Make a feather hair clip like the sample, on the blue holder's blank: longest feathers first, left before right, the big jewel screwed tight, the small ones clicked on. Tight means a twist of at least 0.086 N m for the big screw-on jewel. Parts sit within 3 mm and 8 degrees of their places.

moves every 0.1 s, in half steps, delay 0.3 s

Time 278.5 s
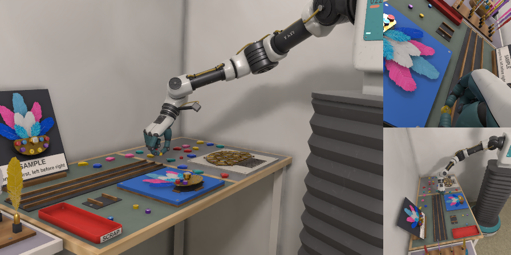C510 R475583568500600500438500422003t517533607i518558608m507544567r490542560l479540555e558497579

R534496439500492500500
R549496415500488500500
R556494403500486500500
R559496398500484500500
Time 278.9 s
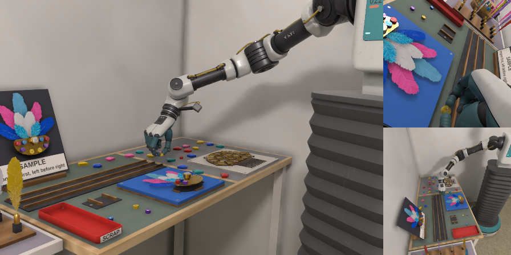C510 R478583562500600500440500420003t517533607i518558608m507544567r490542560l479540555e560495582

R557496397500484500500
R556498398500484500500
R555498400500486500500
R550498409499486502500
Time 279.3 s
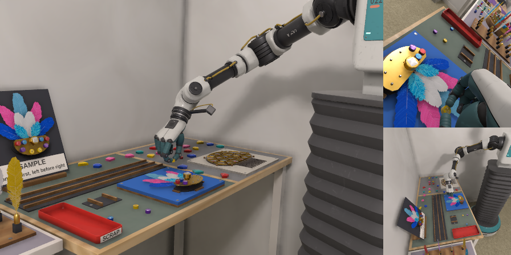C510 R489583542500600500449500414003t517533607i518558608m507544567r490542560l479540555e563491585

R541498425499488502500
R532502442500492500500
R522506455
R512504475498498499500
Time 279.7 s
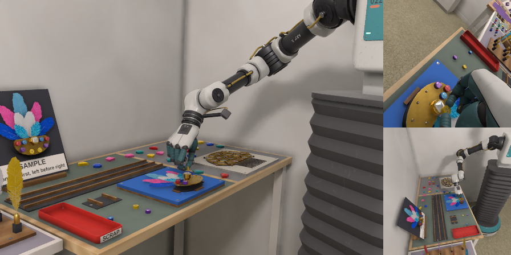C510 R500583524500600500458500409003t517533607i518558608m507544567r490542560l479540555e571501583

hold
hold
hold
hold
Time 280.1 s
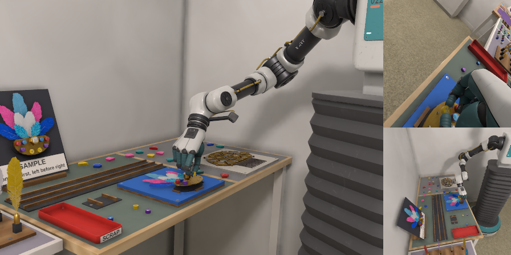C510 R503584518500600499460499408003t517533607i518558608m507544567r490542560l479540555e574508580

hold
hold
R501500498
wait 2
R499498497502500501500
hold
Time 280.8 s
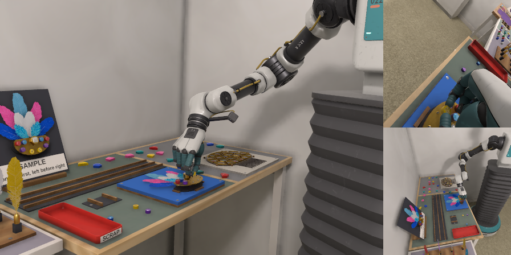C510 R503585518500600499460499409003t517533607i518558608m507544567r490542560l479540555e574508580

hold
R500504496501486498500
R499514493501474498500
R499516493500480500500
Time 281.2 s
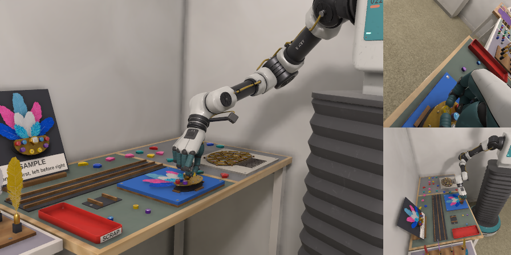C510 R503585518500600500460500409003t517533607i518558608m507544567r490542560l479540555e575508580

R500516496500492500500
R501514498
R502510496
R501504498
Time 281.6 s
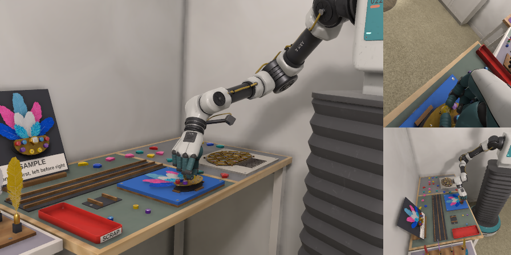C510 R503588518500600500471500404003t517533607i518558608m507544567r490542560l479540555e574513576

hold
hold
hold
Rt500501499i500499499
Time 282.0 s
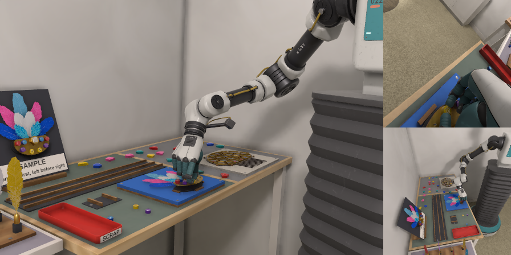C510 R503590517500600500471500404003t517533607i518558608m507544567r490542560l479540555e574515575

Rt501500500i500499500
Rt500498500i500502500
R501496498t500496500i500504500
R501486498
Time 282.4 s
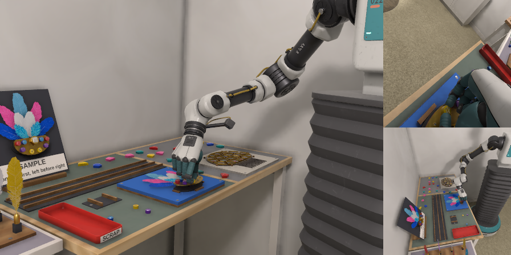C510 R503590517500600500471500404003t517533607i518558607m507544567r490542560l479540555e574515575

R499476497t500499500m500500501r500500501l500500501
R501482498i499502500m500499504r500500502l500500502
R502492496m500499505
Rm499500504r500500502l500500502
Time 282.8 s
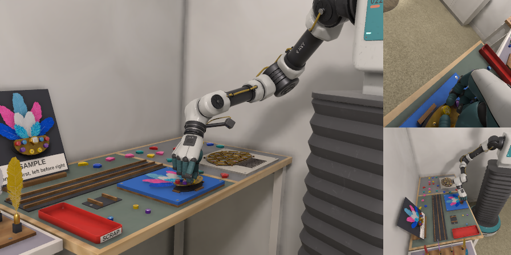C510 R503588518500600500471500404009t518529607i518562608m507544568r490541561l479540555e574513576

R499496497m499500503r500500502
hold
Rt500505499i501495500r500499503l500499502
R499498497t500505500
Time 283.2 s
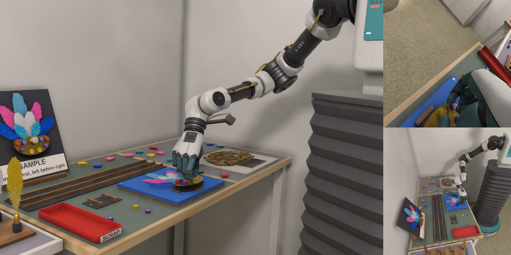C510 R503587517500600500471500404009t518530607i518564608m506543573r490541563l478540557e573512577

Ri501495500
Rt500502500i500495500
Ri500495500
Rt500502500i500495500
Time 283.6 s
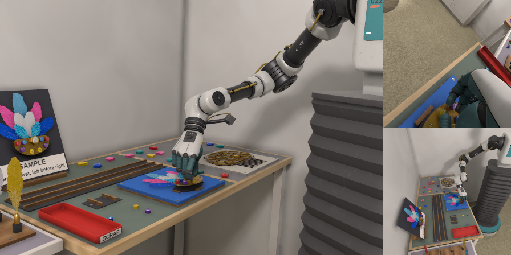C510 R503587517500600500471500404002t518534606i519560608m506543574r490540566l478539559e573512577

Rt500502500i501495500
Rt500503500
Rt500503500
Rt500504500
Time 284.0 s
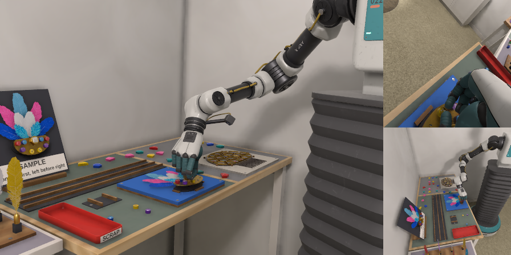C510 R503587517500600500471500404000t518536607i519554608m506543574r490540566l478539559e573512577

Rt500504500
R500496496t500501499i500498499
Rt500502498i500496498m500500499r500500498l501500499
Rm500500497r500500497l501500497
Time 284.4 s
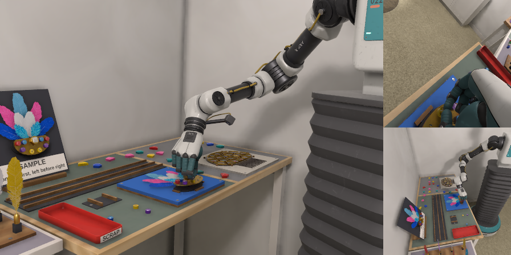C510 R503587517500600500471500404000t518540607i519552608m506543574r490540566l478539559e573512577

R499500497
R499502497m500500497r500500497l500500498
R501506498l500501498
R501508498m500501498r499501498
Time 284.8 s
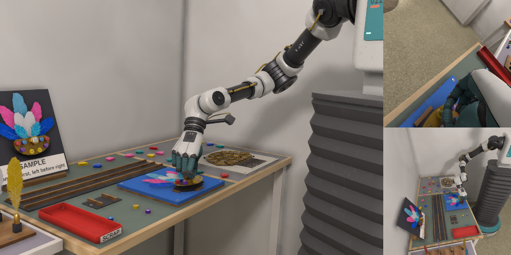C510 R503587517500600500471500404000t517540606i519551608m506543572r490540564l479539558e573512576

R501510498
R500514500t501503498i501497498
R500520500t501506497i501495497m500500498r500500498l500500499
R501524503m500500497r500501497l500501498
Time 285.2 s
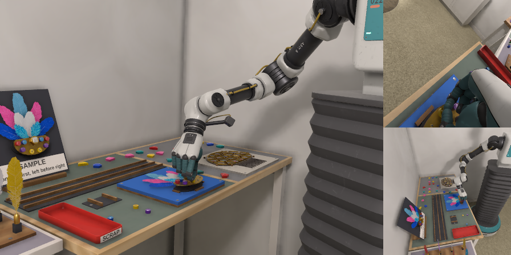C510 R502588517500600500471500404000t517540606i519550607m506544569r490541561l479540555e574514575

R501524503
Rm500500497r500501497l500501498
hold
Rm500501498r500501498l500500498
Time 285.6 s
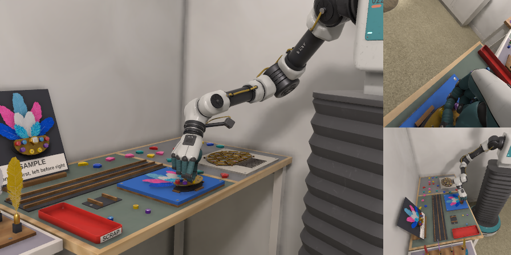C510 R502589517500600500472500404000t517539604i520550605m506544567r490542559l478541554e574516574

hold
R501516503m500501499
R497490501t501503501i500500501m500499502r500499502l501500501
R489462494500504500500t500496503i499508503m500498507r500497504l501498505
R473460478500516500500t500491502i498513502m500499509r500498508
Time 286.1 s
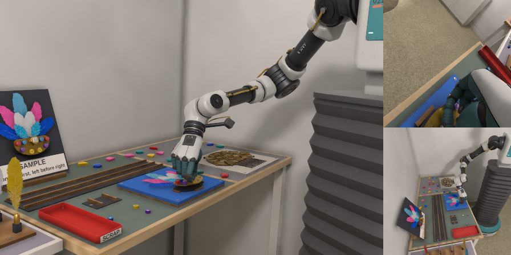C510 R502589517500600500472500404000t518539604i520550605m506545564r490543556l478541551e574516574

R464476466500530500500t500491502i498512501r500499507l501498506
R457496458500536500500t500494501m500500504l500499504
R454504459502538501500t500498500m500500502r500500502l500500502
R453506461502538501500r500500501l500500501
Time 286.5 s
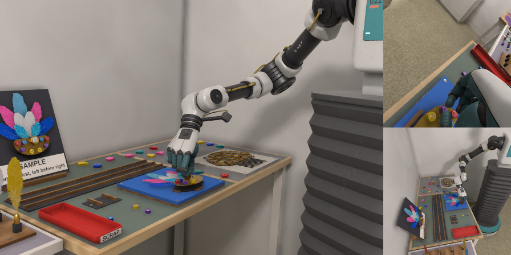C510 R497584514501600500461500408006t518532607i518562608m506544572r490540564l479539557e573516573

R453506461499538502500
R451506460499536502500
R452508462502536501500
R453508461502538501500
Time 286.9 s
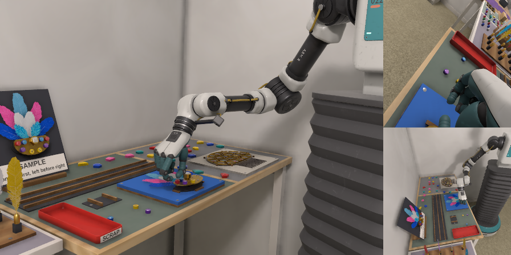C510 R488585506501600500438500422009t518530607i518564608m506544574r490540566l479539559e574530558

R455506462502538501500
R453506461502538501500
R454508463502536501500
R454512463501536503500
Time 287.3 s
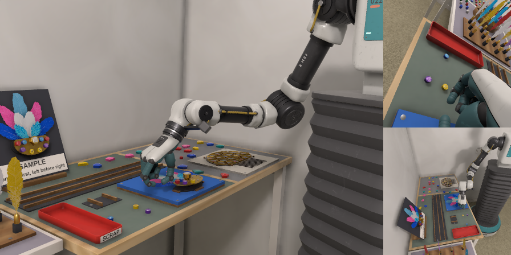C510 R478587498501600500419500441009t518530607i518565608m506544574r490540566l479539559e571538539

R459516466501534503500
R472524476500522500500
R485528485500508500500
R494518494
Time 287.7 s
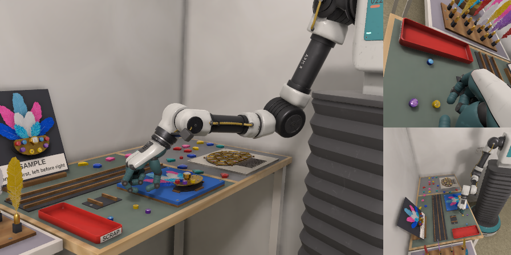C510 R468590491500600500407500463009t518530607i518565608m506544574r490540566l479539559e567540523

hold
R503498499
hold
hold
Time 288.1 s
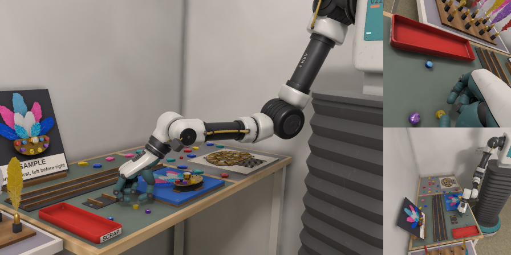C510 R465595489500600500406500467009t518530607i518565608m506544574r490540566l479539559e565540519

hold
R502508501500496500500
R503518504500492500500
R503522504
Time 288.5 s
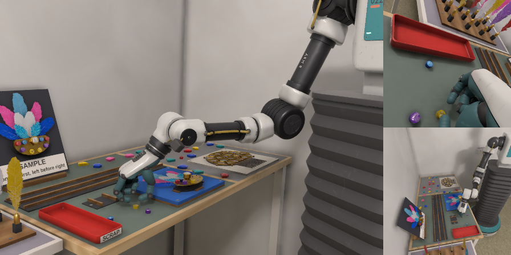C510 R466595489500600500406500467009t518530607i518565608m506544574r490540566l479539559e565540519

R503516499
R502508496
R501500498
hold
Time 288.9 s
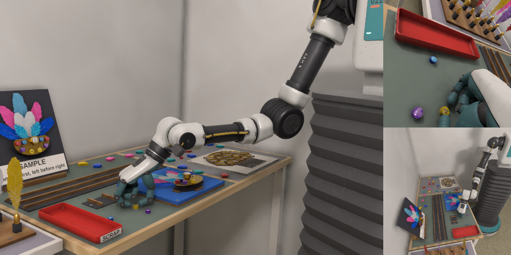C510 R466599489500600500407500463009t518530607i518565608m506544574r490540566l479539559e565540519

hold
hold
hold
Ri500499500
R502498501
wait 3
R504496497t500505500i501495501
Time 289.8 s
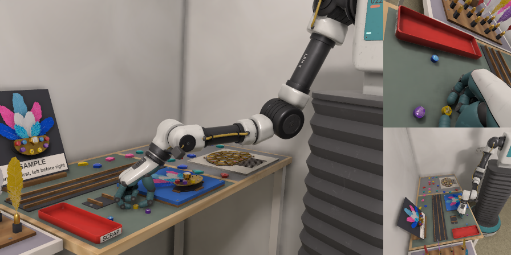C510 R466600489500600500407500463008t518530607i518564608m506544574r490540566l479539559e564540519

hold
Ri501495500
Rt500499499i500499499
Rt500500498i500497498m500500499r500500499
R501498498t500502498i500496498m500500497r500500497l501500497
Ri500497499
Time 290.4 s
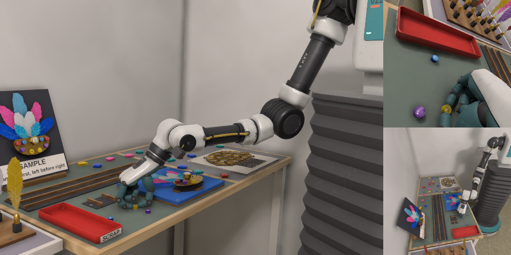C510 R466599489500600500407500464003t518534607i519560608m506544574r490540566l479539559e565540519

Rt501503499i501497499m500500497r500500497
Rt501503499i501496499m500500497r500500497l501500497
Rm500500497
R503494499t500503499m500500497r500500497l500501498
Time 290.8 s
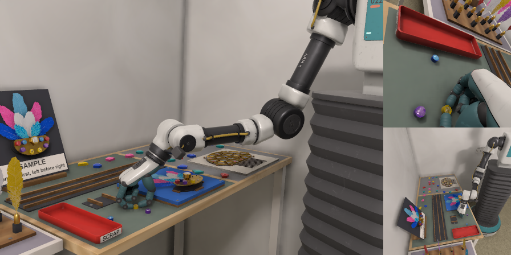C510 R466600489500600500407500463003t517533606i518558607m506544571r490540563l479539557e565540518

R503480499t500502499i500497499m500500497r500501498
R503460499m500501498
R503434499r500502499l500501500
R507422504502498501500
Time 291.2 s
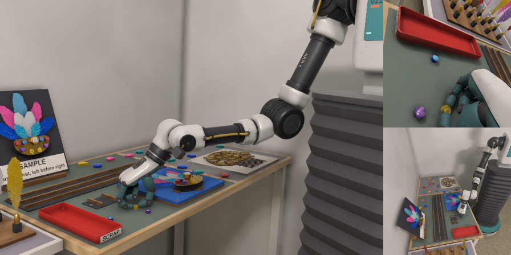C510 R466599489500600500407500463002t518534606i519558608m506544567r490540560l479539554e565540519

R518436512500486500500m500500501r500501500
R530462521500474500500
R535482528500466500500t499501500r499500501l500500501
R536490529500462500500
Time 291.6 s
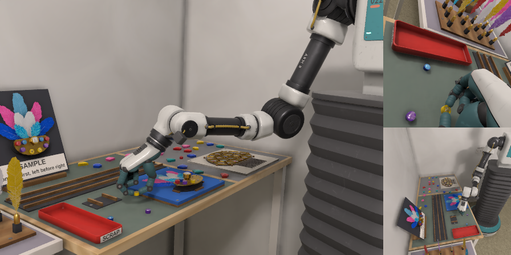C510 R467586490500600500407500462003t518534606i518558608m506545566r490542559l479540554e566540524

R537496527500460500500m500500501
R537498527500460500500
R537498527498460499500i500498499
R537496527498462499500
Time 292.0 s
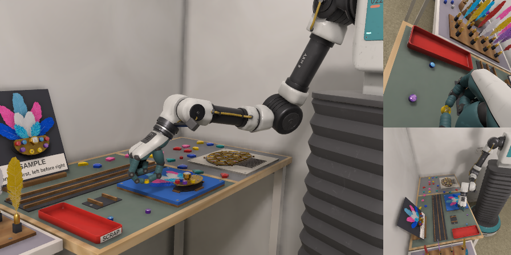C510 R474583496499600500420500441003t517533607i518558608m506544567r490542560l478541554e568537538

R537496527501462498500
R537496527501462498500
R535498528500462500500
R536498526500462500500
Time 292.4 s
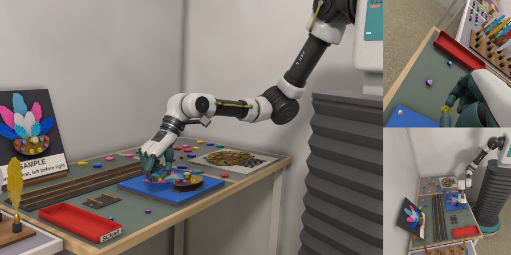C510 R482583502499600500439500421003t517533607i518558608m506544567r490542560l478541555e569531552

R537498527500462500500
R537496527498462499500
R536498529499460497500
R535498528501462498500
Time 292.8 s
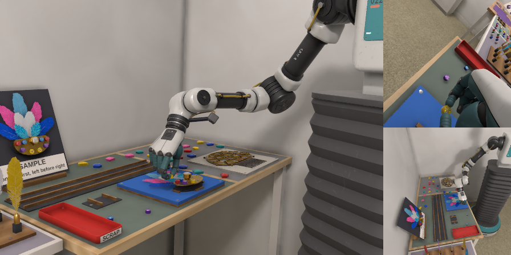C510 R489583508499600500464500407003t517533607i518558608m506544567r490542560l478541555e568524563

R536498526500462500500
R536498526500462500500
R536498529500462500500
R537498527501462498500
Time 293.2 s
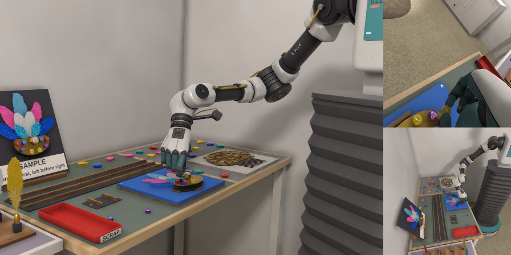C510 R496583514499600500491500400003t517533607i518558608m506544567r490542560l478541555e567516570

R532502525501470498500
R526504519500480500500
R517504511500490500500
R507500504
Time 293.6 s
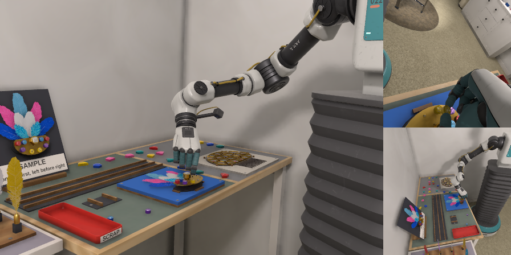C510 R504584520499600500518500402003t517533607i518558608m506544567r490542560l478541555e566511574

hold
R501498498501500498500
hold
hold
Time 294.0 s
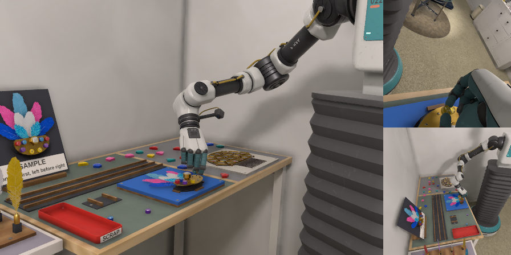C510 R507585522499600500524500403003t517533607i518558608m506544567r490542560l478541555e566510576

hold
hold
R499496497
hold
hold
R500498496
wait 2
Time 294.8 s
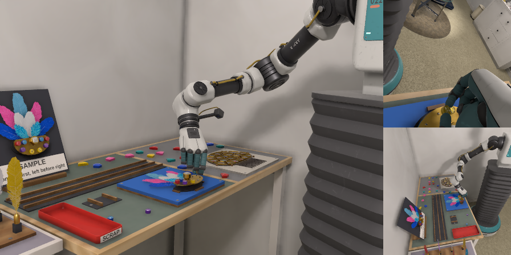C510 R507584522500600500524500403003t517533607i518558608m506544567r490542560l478541555e566510575

hold
R502506501500508500500
R501514503500516500500
R499518502502514501500
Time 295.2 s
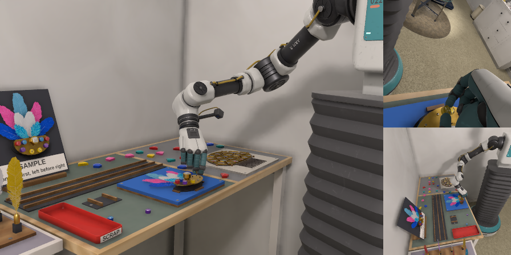C510 R506585522500600500524500403003t517533607i518558608m506544567r490542560l478541555e566511575

R501518498
R502514496t501502499r500499501
R501508498
hold
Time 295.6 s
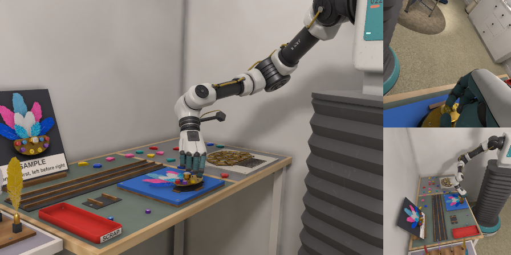C510 R506588523500600500516500401003t517533607i518558608m506544567r490542560l478541555e568512574

hold
hold
Rt500501499i500499499
Rt499500500i500499500
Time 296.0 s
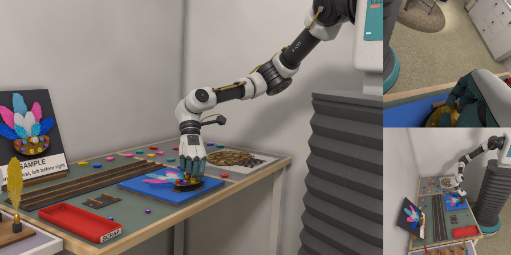C510 R506590523500600501516501401003t518533607i518558608m506544567r490541561l478540555e568513573

Rt500498500i500502500
R499496497t500495501i499504500
R499486497t500496500
R501476498t500499500i499503500m500500501r500500501l500500501
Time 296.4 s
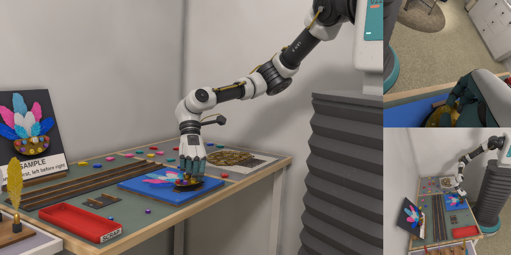C510 R506590523500600501516501401004t517533607i518559608m506544567r490541561l478540555e568513573

R501480498i500501500m500499504r500500502l500499502
Rm500499505l501498503
Rt500501500m500500504r500500502l501499503
Rr500500502
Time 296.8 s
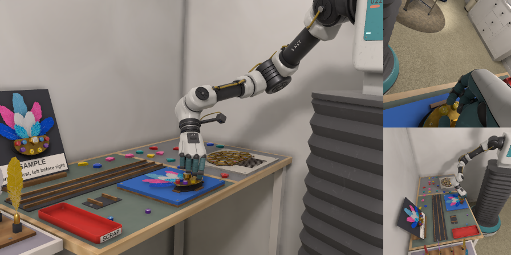C510 R506587523500600501516501401009t518529607i518563608m506544568r490541561l478540555e568510576

Rm500500502r500500502l500500502
Rt500505500i501494500r500499502
R502498496
Ri501494500r500500501
Ri501494499
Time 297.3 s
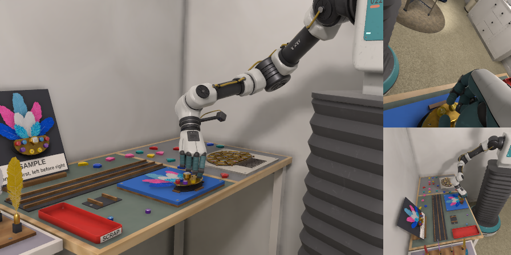C510 R506587523500600501516501401008t518531607i518563608m506543573r490541565l478539559e568511575

Rt500501499i501494499
Rt500497499i500499499
Rt500501499i500498499m500500499r500500499l501500499
Rt500503500i500498500m499500500r500500501l501500500
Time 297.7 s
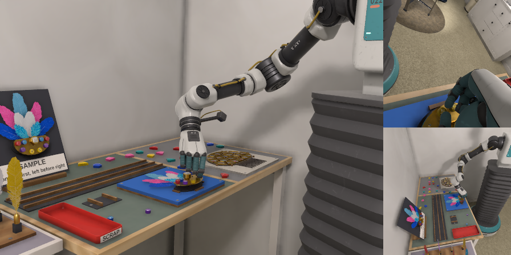C510 R506587522500600501516501401000t518535607i519555608m506543574r490540566l478539560e568511575

hold
Rt500504501m500500501r500500501
R499496497t500504500
R500494496t500504500
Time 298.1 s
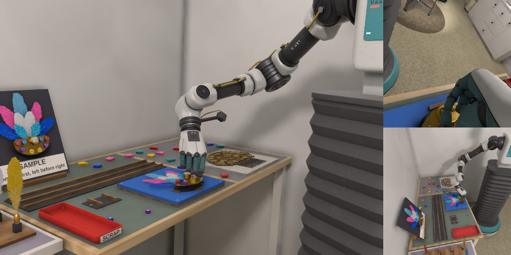C510 R507587522500600501516501401000t518537606i519552608m506543574r490540566l479539560e568511575

Rt500501499
R501498498t500502498i500497498m500500498r500500498l500501498
R501500498m500500497r500500497l500500498
R501502498m500500497r500500497l500500497
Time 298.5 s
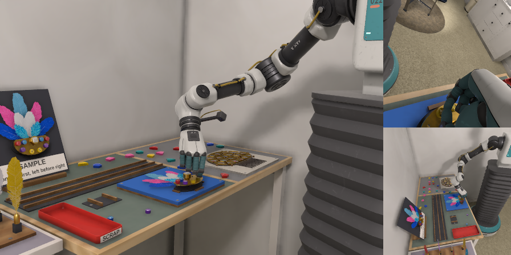C510 R506586522500600501516501401000t518540607i519552608m506543574r490540566l479539560e568511575

R501506498m500500497r500500497l500500498
R501508498m500500497l500501498
R499512497r500501498
R498514499
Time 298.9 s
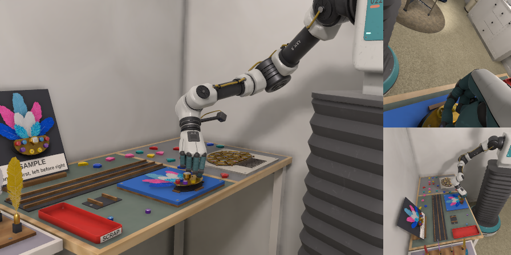C510 R506587522500600501516501401000t517540606i519551607m506543571r490540563l479539557e568512575

R500518500500500500500t501504499i501496499
R500522500t501506498i501495498m500501498r500501498l500501498
R499524502m500500497r500500497
Rm500500497r500501497l501501498
